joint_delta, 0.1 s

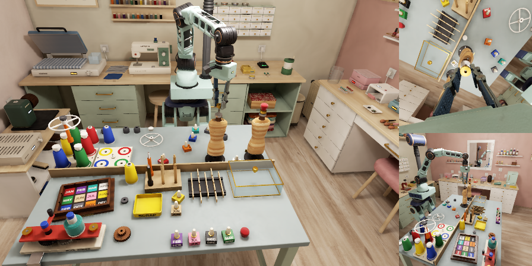R joints 10 32 36 72 -19 82 -110, 569 118 1188, 0 0 -100, -71 -71 0, 28. Torso joints 420. Base. Camera 1508 -73 1683, -82 9 -57, 9 100 3

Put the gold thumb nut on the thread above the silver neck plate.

R502501499511499488501490
